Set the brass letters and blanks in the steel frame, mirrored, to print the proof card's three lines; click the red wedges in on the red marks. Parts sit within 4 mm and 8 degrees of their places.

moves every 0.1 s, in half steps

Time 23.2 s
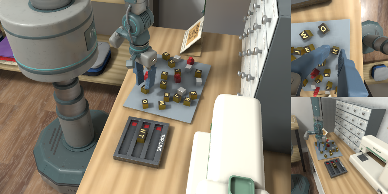C544 R489693467500600500424500565028e474535477

R493506495
R495514497
R498518499
R499520502
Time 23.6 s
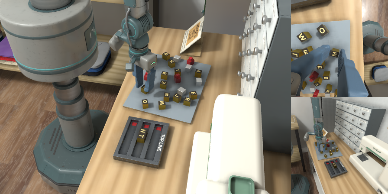C544 R488696466500600500424500565028e475538476

R496522502
R499518502
R500508500
R500500500500500500500
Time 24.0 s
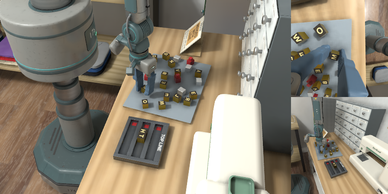C544 R488700466500600500424500565028e476541474

hold
R499498502
hold
R499498502500500500472
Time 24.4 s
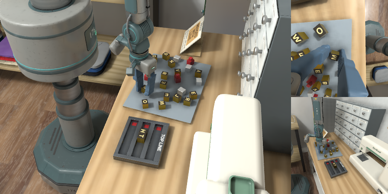C544 R488700466500600500424500565028e477541474

hold
hold
hold
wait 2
R499486502
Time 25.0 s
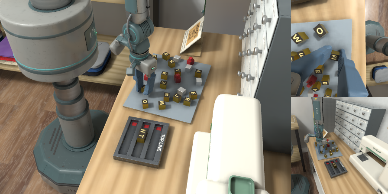C544 R488700466500600500424500565023e477541474

R499472502
R499454502
R497442501
R497446486500498500500
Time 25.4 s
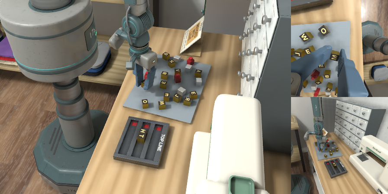C544 R489692466500600500424500565023e472534477

R499458466500494500500
R502478436500488500500
R503490407500484500500
R504496381497480501500
